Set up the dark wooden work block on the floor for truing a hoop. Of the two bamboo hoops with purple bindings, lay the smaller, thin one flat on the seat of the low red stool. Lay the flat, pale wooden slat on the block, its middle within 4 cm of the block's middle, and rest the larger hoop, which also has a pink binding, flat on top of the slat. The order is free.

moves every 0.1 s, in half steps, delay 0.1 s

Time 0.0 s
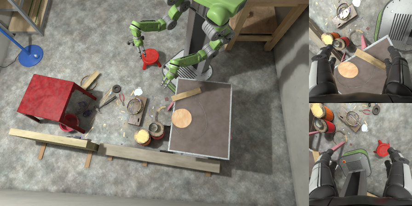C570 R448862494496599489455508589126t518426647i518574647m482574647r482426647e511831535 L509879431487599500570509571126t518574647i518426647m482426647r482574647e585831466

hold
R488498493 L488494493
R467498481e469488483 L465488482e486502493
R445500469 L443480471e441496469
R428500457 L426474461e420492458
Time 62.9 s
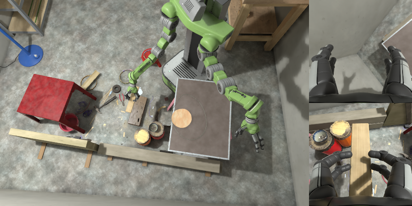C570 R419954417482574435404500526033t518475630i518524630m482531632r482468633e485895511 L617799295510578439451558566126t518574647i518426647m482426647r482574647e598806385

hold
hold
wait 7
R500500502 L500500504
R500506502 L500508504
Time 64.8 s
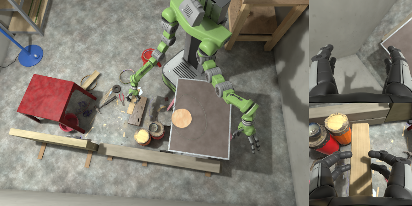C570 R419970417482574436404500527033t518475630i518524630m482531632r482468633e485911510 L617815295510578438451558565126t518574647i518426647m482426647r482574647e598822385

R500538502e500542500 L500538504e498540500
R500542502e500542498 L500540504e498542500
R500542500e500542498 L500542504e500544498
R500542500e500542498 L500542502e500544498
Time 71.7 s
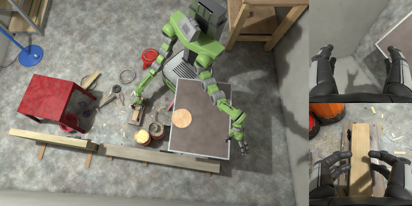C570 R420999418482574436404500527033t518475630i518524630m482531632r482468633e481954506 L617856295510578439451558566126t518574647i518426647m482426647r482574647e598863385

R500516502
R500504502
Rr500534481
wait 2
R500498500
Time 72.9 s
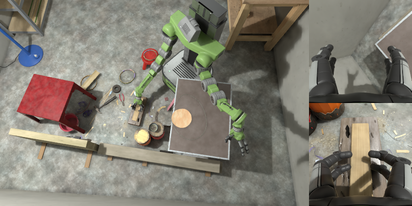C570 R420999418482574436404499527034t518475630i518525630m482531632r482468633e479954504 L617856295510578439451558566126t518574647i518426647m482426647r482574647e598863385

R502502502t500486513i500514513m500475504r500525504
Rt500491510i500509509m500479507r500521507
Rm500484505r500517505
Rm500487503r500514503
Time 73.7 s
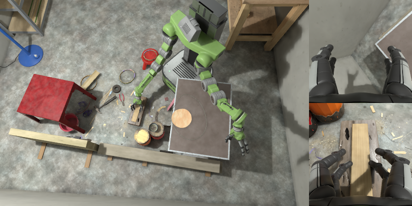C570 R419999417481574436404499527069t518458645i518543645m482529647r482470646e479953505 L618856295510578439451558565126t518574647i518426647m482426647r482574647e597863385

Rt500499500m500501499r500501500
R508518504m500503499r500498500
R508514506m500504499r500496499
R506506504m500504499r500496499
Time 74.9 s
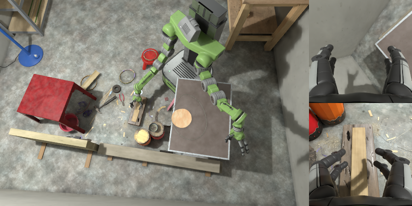C570 R418999423481574436404499527069t518457644i518543645m482542645r482458645e484956511 L617856295510578439451558566126t518574647i518426647m482426647r482574647e598863385

hold
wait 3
R500500500
R500500498
hold
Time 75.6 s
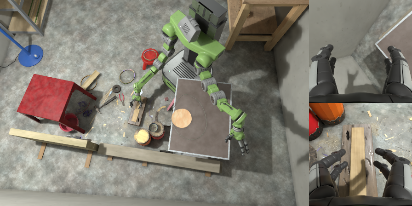C570 R418999424482574436404499527069t518457644i518543645m482542645r482458645e485956513 L617856295510578439451558566126t518574647i518426647m482426647r482574647e598863385

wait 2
Rt500498501i500502501m500503501r500498501
Rt500490504i500510503m500511503r500490503
Rt500481504i500521503m500522503r500479503
Rt500474501i500526501m500527501r500473501
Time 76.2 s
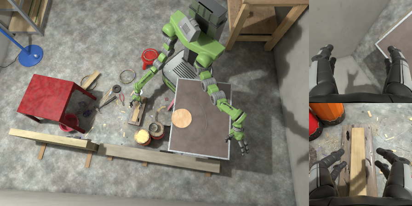C570 R418999424482574436404499527076t518454646i518546646m482546646r482454646e485956512 L617856295510578439451558566126t518574647i518426647m482426647r482574647e598863385

Ri500521499m500521499r500478499
Rt500488498r500488498
Rt500493499
Rt500497500
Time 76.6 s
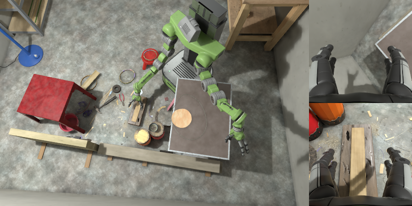C570 R418999424482574436404499527126t518428647i518573647m482573647r482427647e485956512 L617856295510578439451558566126t518574647i518426647m482426647r482574647e598863385

hold
Rt500502500i500499500r500501500
R496500510500504500500t500507500i500493500m500494500r500506500
R491498524500512500500t500512500i500488500m500488500r500512500
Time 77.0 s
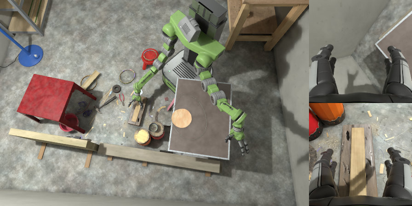C570 R418999424481574436404499527126t518426647i518573647m482574647r482427647e485956512 L617856295510578439451558566126t518574647i518426647m482426647r482574647e598863385

R486498541500522498500t500511500i500488500m500489500r500512500
R480496553500530498500t500509500i500489500m500490500r500511500
R479498559500534498500t500506500i500489500m500489500r500511500
R477496561502536500500t500505500i500489500m500489500r500512500
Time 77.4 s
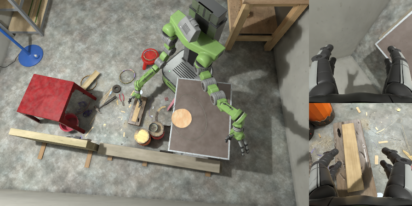C570 R414999434471575440410500544102t518440647i518558647m482560647r482441647e489957517 L617856295510578439451558566126t518574647i518426647m482426647r482574647e598863385

R475496561502536500500t500505500i500489500m500489500r500511500
R475496561502534498500t500507500i500489500m500489500r500511500
R477498561502534498500t500508500i500488500m500489500r500512500
R477498561502536500500t500509500i500488500m500489500r500512500
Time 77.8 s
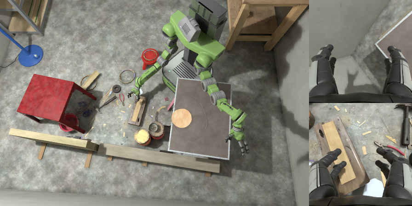C570 R409999447458576451425501566081t518447647i518545647m482546647r482455647e494958523 L617856295510578439451558566126t518574647i518426647m482426647r482574647e598863385

R477498561502536500500t500509500i500488500m500489500r500512500
R475496561502536498500t500509500i500488500m500488500r500512500
R475496561502536498500t500508500i500488500m500488500r500512500
R475498561502536500500t500510500i500495500m500489500r500505500
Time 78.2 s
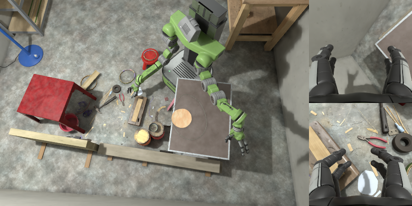C570 R403999461448577464445501583056t518459647i518531647m482533647r482469647e498959526 L617856295510578439451558566126t518574647i518426647m482426647r482574647e598863385

R475500565502536500500t500512500i500495500m500494500r500505500
R473504573502534498500t500513500m500496500
R470512579502530498500t500505499i500492498m500492498r500508498
R468522586502524500500t500515494i500476491m500476491r500524491
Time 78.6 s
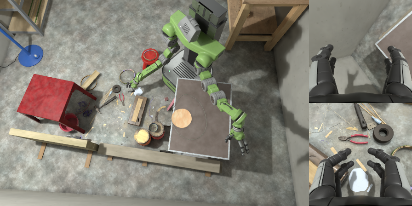C570 R397999477441578479468501595036t518472647i518525647m482525647r482475647e499958528 L617856295510578439451558566126t518574647i518426647m482426647r482574647e598863385

R470530589502518500500t500505499i500495499m500495499r500505499
R474536587502510500500t500501501i500506502m500507502r500494502
R476538581
R479536573
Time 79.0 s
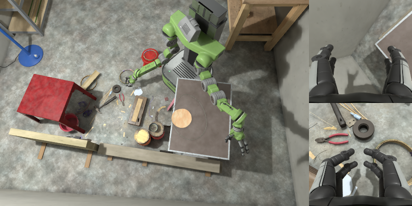C570 R391999496440579487479500598025t518478646i518518645m482518646r482481645e498959530 L617856295510578439451558566126t518574647i518426647m482426647r482574647e598863385

R483530561
R486526549
R489516531
R497506512500502500500
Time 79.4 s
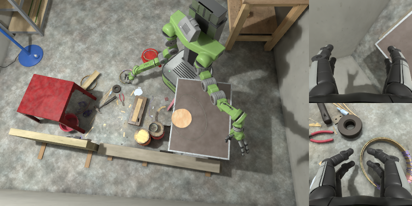C570 R388999508440579487479500598031t518476647i518523647m482524647r482477647e495960532 L617856295510578439451558566126t518574647i518426647m482426647r482574647e598863385

R500500504
hold
hold
R496510494
R487524489
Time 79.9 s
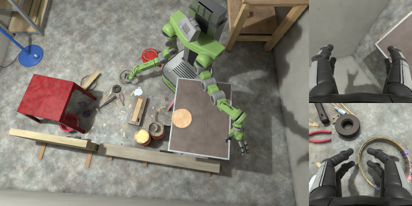C570 R387999509440579487479500598031t518476647i518523647m482524647r482477647e495960532 L617856295510578439451558566126t518574647i518426647m482426647r482574647e598863385

R487534489
R494540492
R498536496
R498528500
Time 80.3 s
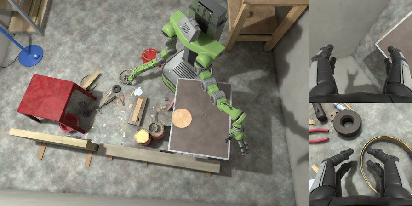C570 R385999507440579487479500598031t518476647i518523647m482524647r482476647e489960531 L617856295510578439451558566126t518574647i518426647m482426647r482574647e598863385

R500516500
R500506500
hold
hold
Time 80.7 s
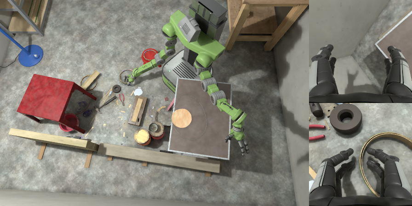C570 R385999507440579487479500598031t518476647i518523647m482524647r482476647e487961530 L617856295510578439451558566126t518574647i518426647m482426647r482574647e598863385

Rt500501500m500499500
Rt500505500i500495500m500495500r500505500
hold
Rt500505500i500495500m500495500r500505500
Rt500505500i500495500m500494500r500505500
Rt500505500i500495500m500495500r500505500
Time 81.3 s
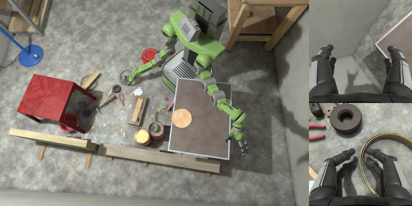C570 R385999507440579487479500598022t518481647i518519647m482519647r482481647e487961530 L617856295510578439451558566126t518574647i518426647m482426647r482574647e598863385

Rt500505500i500495500m500494500r500505500
Rt500505500i500495500m500494500r500505500
Rt500505500i500495500m500494500r500505500
Rt500505500i500495500m500494500r500505500
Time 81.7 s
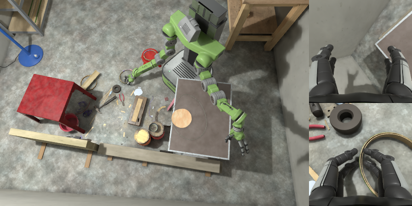C570 R385999507440579487479500598010t518487647i518514647m482513647r482486647e487961530 L617856295510578439451558566126t518574647i518426647m482426647r482574647e598863385

Rt500505500i500495500m500497500r500505500
Rt500505500i500495500m500499499r500500499
Rt500504500i500495500r500500499
Rt500504498i500493497m500490496r500509496
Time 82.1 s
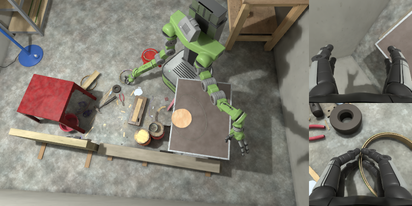C570 R385999507440579487479500598000t518493647i518508647m482511648r482488647e487961530 L617856295510578439451558566126t518574647i518426647m482426647r482574647e598863385

Rt500514491i500478487m500474487r500525488
Rt500507495i500489493m500484493r500515494
Rt500501499i500498498m500493498r500507498
Ri500498499m500499500r500501500
Rm500486493r500515492
hold
Rm500486493r500515493
hold
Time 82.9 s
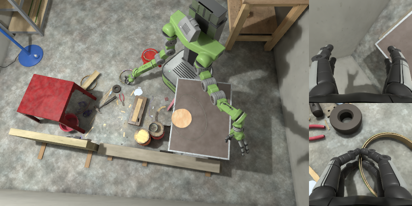C570 R385999507440579487479500598000t518494646i518507646m482510646r482490646e487961530 L617856295510578439451558566126t518574647i518426647m482426647r482574647e598863385

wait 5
R500496500
R500488500
R500468500
R502450498
R509434482
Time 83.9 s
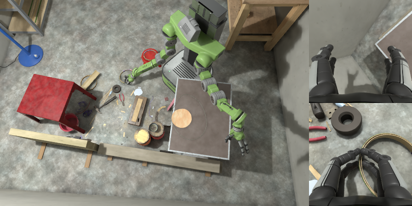C570 R385999507440579487479500598000t518494646i518507646m482510646r482490646e489960530 L617856295510578439451558566126t518574647i518426647m482426647r482574647e598863385

R518424463
R526428447
R533438432500498500500
R538452422500492500500
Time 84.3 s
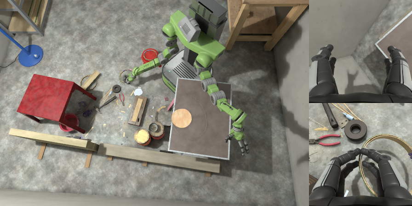C570 R388999502439579487479500598000t518494646i518507646m482510647r482490646e496959531 L617856295510578439451558565126t518574647i518426647m482426647r482574647e598863385

R540462416500486500500
R544476414502480502500
R544486410502474502500
R546496410502472502500
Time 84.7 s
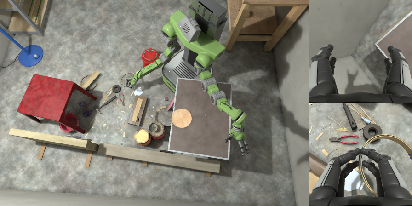C570 R397999482440578483470498595000t518494646i518507646m482510647r482490646e501958530 L617856295510578439451558566126t518574647i518426647m482426647r482574647e598863385

R544498410502470502500
R546500412502468500500
R546498410502468500500
R544498410502468502500
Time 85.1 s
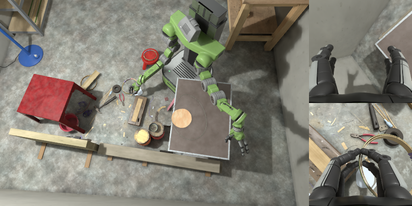C570 R406999465443578474453496588000t518494646i518507646m482510647r482490646e501958527 L617856295510578439451558566126t518574647i518426647m482426647r482574647e598863385

R544498412500468502500
R546500412500468500500
R544500410502470500500
R544498410502470502500
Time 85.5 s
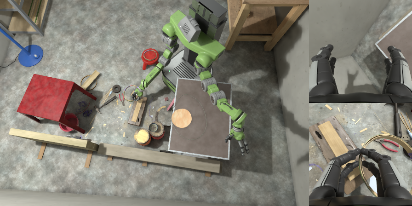C570 R417999442451578461432493573000t518494646i518507646m482510647r482490646e499957522 L617856295510578439451558566126t518574647i518426647m482426647r482574647e598863385

R546498412502470502500
R544504414500476500500
R542508416500482500500
R539512424500488500500
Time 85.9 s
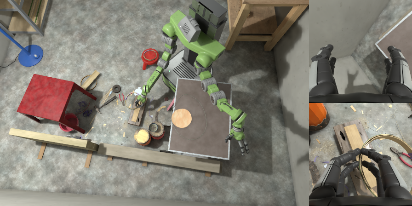C570 R427999422459578453419491557000t518494646i518507646m482510647r482490646e496955513 L617856295510578439451558566126t518574647i518426647m482426647r482574647e598863385

R535514432500494500500
R528514445
R522510459
R513506477
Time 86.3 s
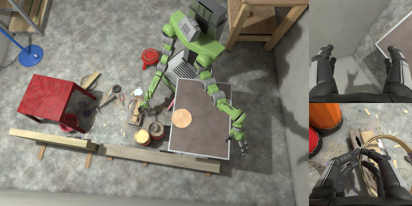C570 R434999407461578452416490553000t518494646i518507646m482510647r482490646e493953502 L617856295510578439451558566126t518574647i518426647m482426647r482574647e598863385

hold
hold
hold
R500516498
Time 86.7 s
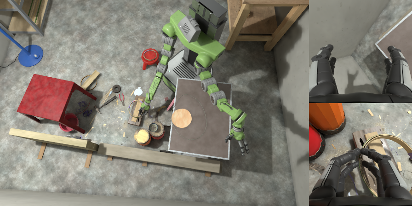C570 R436999404461578452416490553000t518494646i518507646m482510647r482490646e493952499 L617856295510578439451558566126t518574647i518426647m482426647r482574647e598863385

R500532496
R500534498
R500524500
R500512500
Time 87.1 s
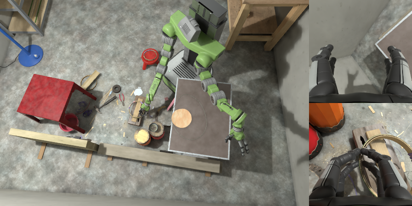C570 R436999403461578452415491553000t518494646i518507646m482510647r482490646e492951496 L617856295510578439451558566126t518574647i518426647m482426647r482574647e598863385

R500502500
hold
hold
Ri500497499m500489495r500511495
Rt500501500i500499500m500496499r500504499
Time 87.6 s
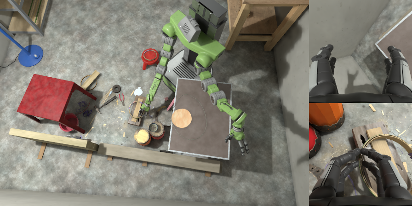C570 R436999403461578452415491553000t518494646i518507646m482510647r482490646e491951495 L617856295510578439451558566126t518574647i518426647m482426647r482574647e598863385

R500496500t500499500i500501500m500501500r500499500
R500490500t500498500i500501500m500501500
R500474500t500498500i500502500m500501500r500498500
R502456502t500497500i500503500m500502500r500498500
R506436508t500493500i500506500m500505499r500494500
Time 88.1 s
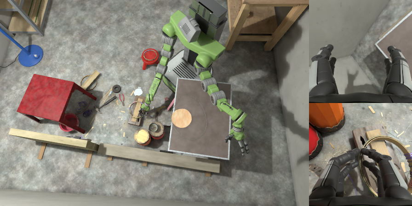C570 R436999403461578452415490553000t518492646i518508646m482512647r482488646e492951497 L617856295510578439451558566126t518574647i518426647m482426647r482574647e598863385

R511424516t500488500i500512500m500511499r500488500e522510539
R519420527t500485500i500515500m500513499r500486500
R526422535m500510500r500490500
R526428535r500496500
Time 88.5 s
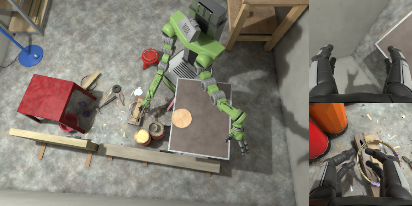C570 R438999407461578451415491552022t518480646i518519646m482521646r482478646e496953505 L617856295510578439451558566126t518574647i518426647m482426647r482574647e598863385

R523436531
R521446525
R517456521
R509476514
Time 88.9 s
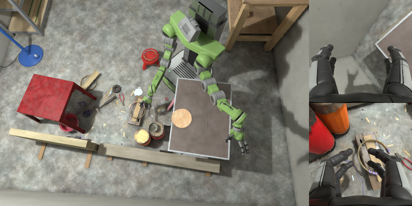C570 R444999414461578451415491552035t518475646i518525646m482526646r482474646e501953514 L617856295510578439451558566126t518574647i518426647m482426647r482574647e598863385

R502492504
hold
hold
hold
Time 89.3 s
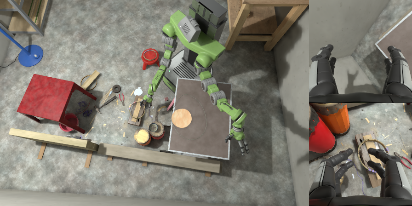C570 R445999415461578452415490553035t518475646i518526646m482526646r482474646e502953515 L617856295510578439451558566126t518574647i518426647m482426647r482574647e598863385

hold
hold
hold
hold
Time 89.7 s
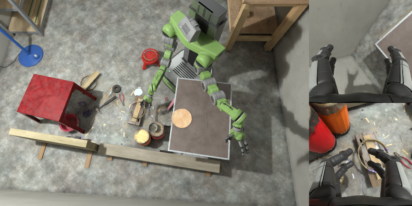C570 R445999415461578452415490553035t518475646i518526646m482526646r482474646e502953515 L617856295510578439451558566126t518574647i518426647m482426647r482574647e598863385

hold
hold
hold
hold
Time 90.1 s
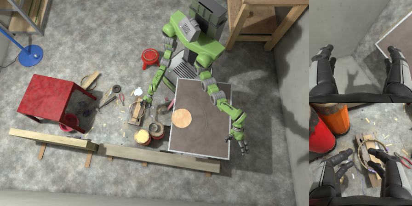C570 R445999415461578452415490553035t518475646i518526646m482526646r482474646e502953515 L617856295510578439451558566126t518574647i518426647m482426647r482574647e598863385

done
